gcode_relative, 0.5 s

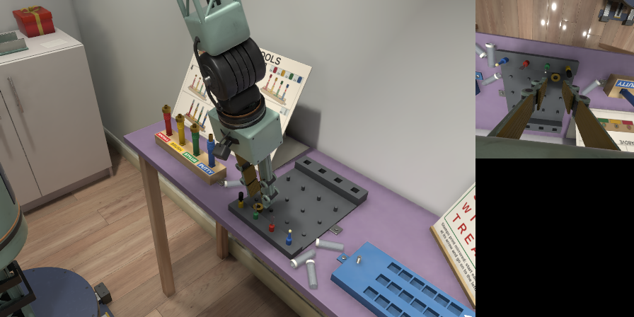R 557 -508 54, 26 0 -97, 0 100 1, 39. Camera 74 -961 637, 54 59 -59, 74 -67 1

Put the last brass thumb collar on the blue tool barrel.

G91 G1 X0.5 Y0.5 Z-23.0
